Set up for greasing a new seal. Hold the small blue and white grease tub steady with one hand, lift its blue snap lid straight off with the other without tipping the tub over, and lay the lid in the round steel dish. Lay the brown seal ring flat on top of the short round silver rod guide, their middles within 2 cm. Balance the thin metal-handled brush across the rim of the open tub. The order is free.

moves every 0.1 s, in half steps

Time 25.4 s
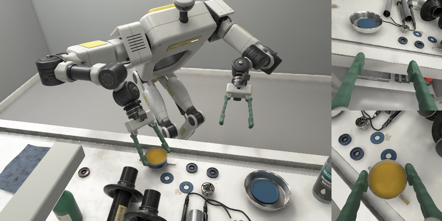C537 R485671403538575447419500442081e386610468 L564661432479550416403499523097e631652544

R424500510500522500500
R425500508499520502500
R427500507500518503500
R429498504502518501500
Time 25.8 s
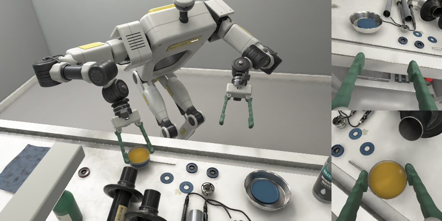C537 R468671405530575441411500455081e378616476 L564661432479550416403499523097e631652544

R429500504500518500500
R429500504500518500500
R433504502500518500500
R452514499502512501500
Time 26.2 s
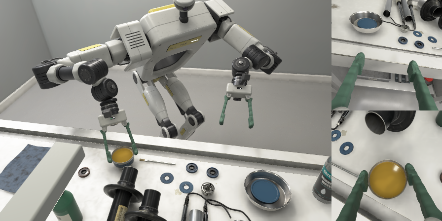C537 R453671405522575438406501467081e372623483 L564661432479550416403499523097e631652544

R471524497500506503500
R485524496
R494518498
hold
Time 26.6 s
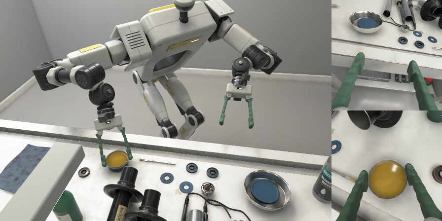C537 R449675404520575437405500470081e371626486 L564661432480550416403499523097e631652544

R499508502500500500514
hold
hold
hold
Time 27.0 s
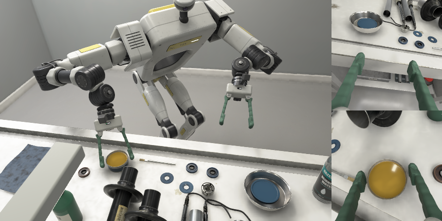C537 R449676404520576438405500470095e371626486 L564661432480550416403499523097e631652544

L500498500
hold
hold
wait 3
R500498500
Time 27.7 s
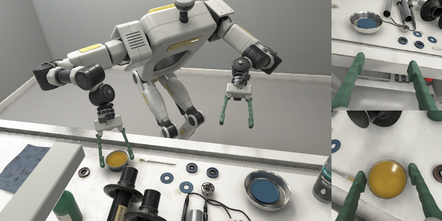C537 R449676404520575437405500470095e370626486 L564661432480550416403499523097e631652544

hold
hold
R500496500
R500480500
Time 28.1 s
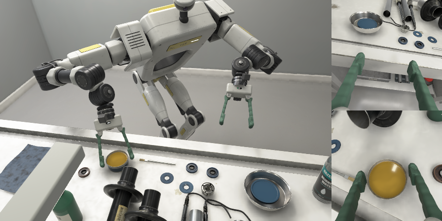C537 R449676404520575437405500470095e371626486 L564661432480550416403499523097e631652544

R496464499498502499500
R477460496e494498508
R452466492498502499466e487510525
R428482487e482526540
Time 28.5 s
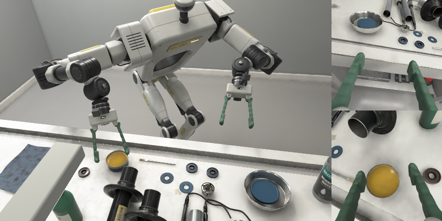C537 R444668403520575437404500471093e369627488 L564661432479550416403499523097e631652544

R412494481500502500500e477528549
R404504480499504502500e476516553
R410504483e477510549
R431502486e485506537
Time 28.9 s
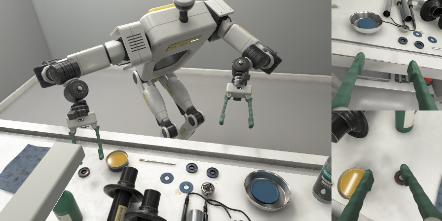C537 R424668399518575436404500472061e364631499 L564661432479550416403499523097e631652544

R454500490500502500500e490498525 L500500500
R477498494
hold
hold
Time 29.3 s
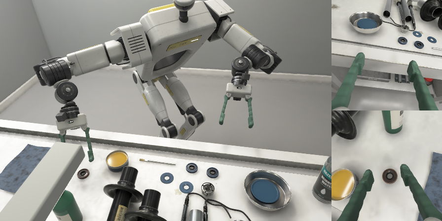C537 R418668398518575436404500473061e363630502 L564661432479550416403499523097e630652544

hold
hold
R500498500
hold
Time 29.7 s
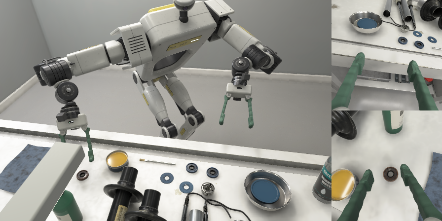C537 R418668398518575436404500473061e363630502 L564661432480550416403499523097e630652544

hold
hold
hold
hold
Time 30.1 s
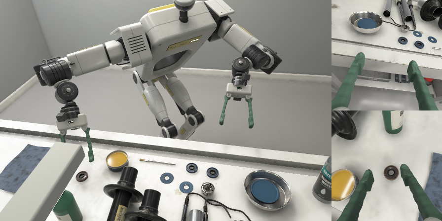C537 R418668398518575436404500473061e363630502 L564661432480550416403499523097e631652544

R500514487500500500496
R499530473
R497542472
R498548477
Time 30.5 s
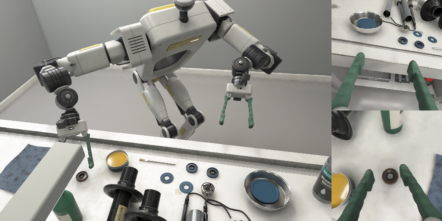C537 R418673393518575436404500473057e363630501 L564661432480550416403499523097e631652544

R499540489
R500526497
R500512500
hold
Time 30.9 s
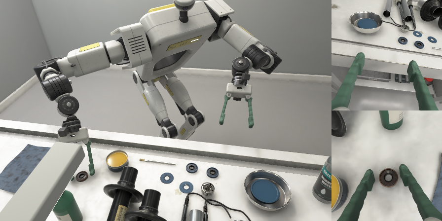C537 R418679392518574436404500473057e363631501 L564661432480550416403499523097e631652544

hold
R500508500500500500490
R500506500500500500490
R498508499502500501490
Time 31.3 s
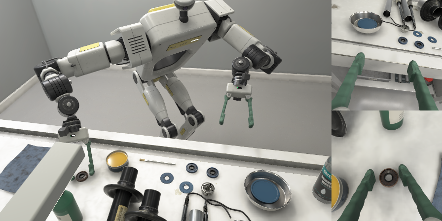C537 R418679392518574435404500473049e363631502 L564661432480550416403499523097e631652544

R498508499502500501481
hold
hold
hold
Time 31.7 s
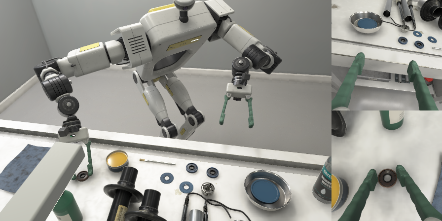C537 R418679392518574436404500473042e363631502 L564661432480550416403499523097e631652544

hold
hold
R498506499500500500490
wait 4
R500488497
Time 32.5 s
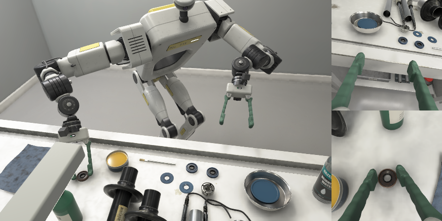C537 R418679392518574435404500473042e363631502 L564661432480550416403499523097e631652544

R504466498
R514446499
R529440503
R557458506500496500500
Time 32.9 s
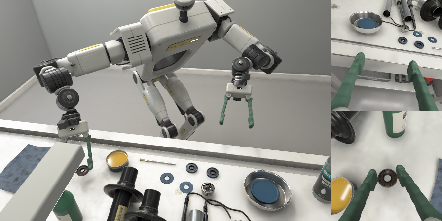C537 R421669392518574435404500473042e365629498 L564661432480550416403499523097e631652544

R585480511500494500500
R598494514500492500500
R604496516498492499500
R602498518498492499500
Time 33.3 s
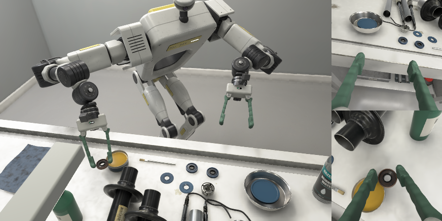C537 R441667395522574436405500468042e369624488 L564661432480550416403499523097e630652544

R602498518498490499500
R602498518498488499500
R604498516498488499500
R603500508498490499500e546472445
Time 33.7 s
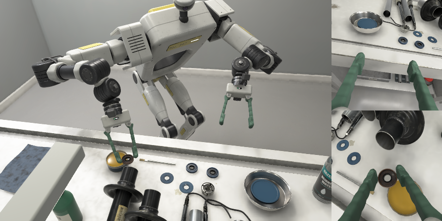C537 R463666399527573437408500461042e377617477 L564661432480550416403499523097e630652544

R602500496498488499500e553478440
R601500482498488499500e560478438
R600498471498490499500
R598500467498490499500
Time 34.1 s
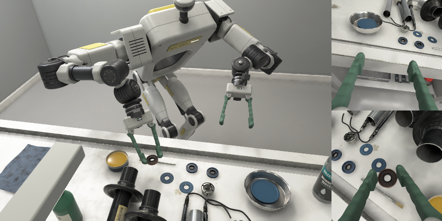C537 R486666396532572438411500454042e391611463 L564660432480550416403499523097e631652544

R596500466498488499500
R596500463498488499500
R594500462498490499500e574488455
R593498463498490499500e573494462
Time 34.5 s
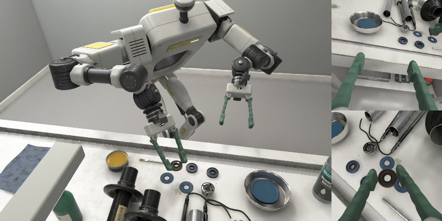C537 R507666388537572441415500447042e407607453 L564661432480550416403499523097e631652544

R588500466498490499500e569494467
R570500472498492499500e555500475
R547498482498494499500e535500483
R522498489
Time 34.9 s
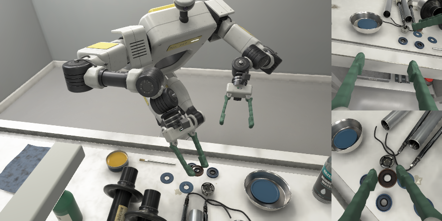C537 R522666383541571443419500442042e420606447 L564660432480550416403499523097e631652544

hold
hold
hold
hold
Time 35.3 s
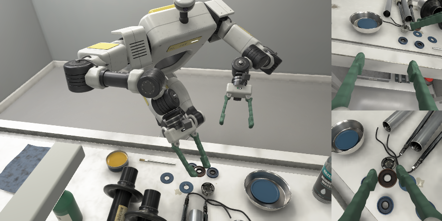C537 R523666382541571443419500441042e421606447 L564661432480550416403499523097e631652544

hold
hold
R497500500
hold
hold
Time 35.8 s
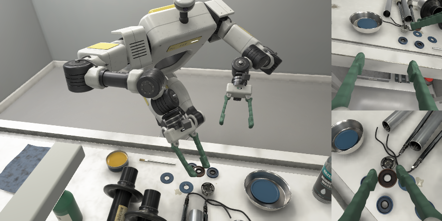C537 R523666382541571443419500441042e420606447 L564661432480550416403499523097e631652544

hold
R511504481
R522510464
R530522452
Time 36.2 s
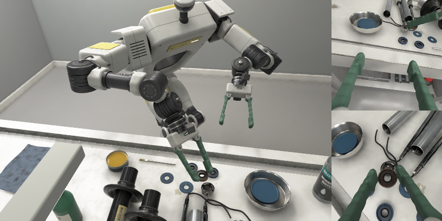C537 R526668377541571443419500441042e424606446 L564661432480550416403499523097e631652544

R530532452
R518530468
R507524485498500499512
R500514497
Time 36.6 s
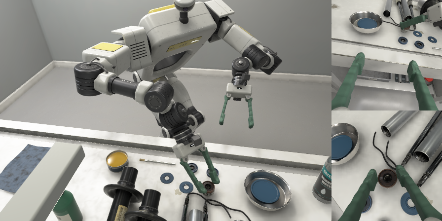C537 R530673371541571443419500441044e430608444 L564661432480550416403499523097e631652544

R500508500 L500500500
hold
hold
hold
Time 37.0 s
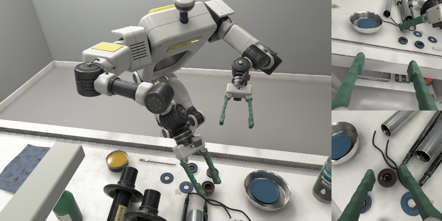C537 R530674371541571443419500441054e430608444 L564661432480550416403499523097e631652544

hold
hold
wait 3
R498478506e496498502
R488460514500498500480
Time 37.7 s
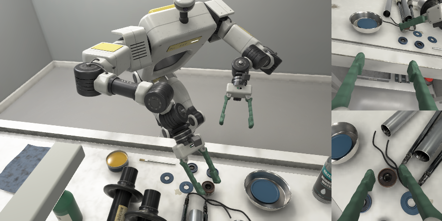C537 R529672372541571443419500441054e429608444 L564661432479550416403499523097e631652544

R469462531500488500500
R446476546500478503500
R431492555502470504500
R427502559505464504500e404516540
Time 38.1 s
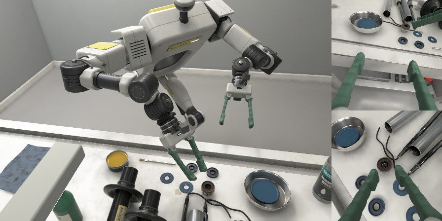C537 R519667381548572449428499430034e414607449 L564661432480550416403499523097e631652544

R426504561505462504500e408522545
R423506561505462504500e415520549
R423506561505460504500e425518549
R425506562505460504500
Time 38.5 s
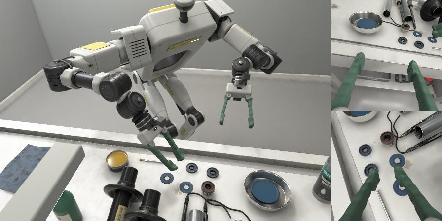C537 R503668394558574466450499413034e395611460 L564661432479550416403499523097e631652544

R426506561505462504500
R429504558505464504500
R443504546503472503500
R460504532503480503500
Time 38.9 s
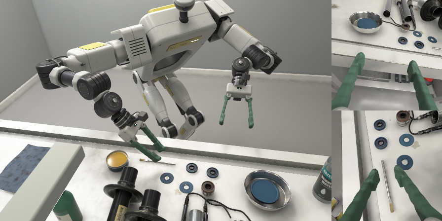C537 R488668405563576482473499404034e384614469 L564661432479550416403499523097e631652544

R479504516
R495502503502496501500
R500500500
R500500500
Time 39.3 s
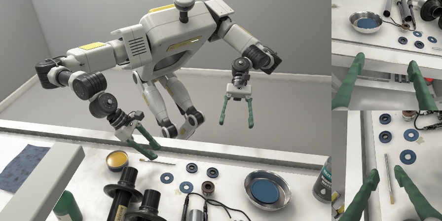C537 R485669407563577486478500402034e383614470 L564661432479550416403499523097e631652544

R500502500500500500490
R504518498
R505534497500502500500
R508544496
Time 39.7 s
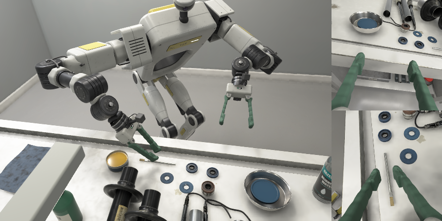C537 R486672407563577486478500403024e384615469 L564661432480550416403499523097e631652544

R507546498
R504536498
R501524498
R500510500
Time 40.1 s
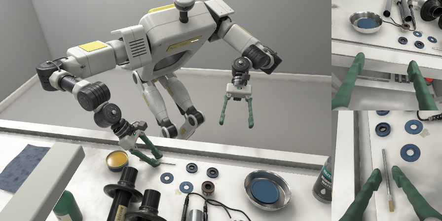C537 R487679407563576485477500403024e384616469 L564661432480550416403499523097e631652544

R500510500500502500490
R500510500502502501490
R500510500502500501490
R501510498500500500487
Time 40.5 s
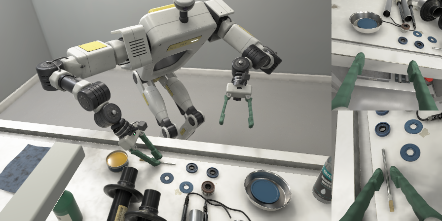C537 R487679407563577485477500403015e384616469 L564661432480550416403499523097e631652544

hold
R500508500500500500497
hold
R500508500
